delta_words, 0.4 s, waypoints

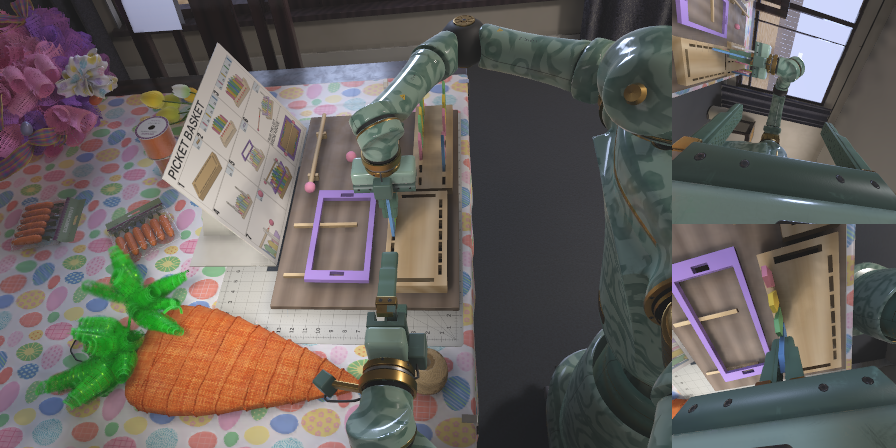R -45 897 819, 1 100 1, 99 -1 -11, 5. L -37 707 502, 12 0 99, -1 -100 0, 110. Base. Camera 1011, -12 74 66, 99 16 0

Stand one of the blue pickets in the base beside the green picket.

R left 2 down 12 near 2 open 1 L right 0
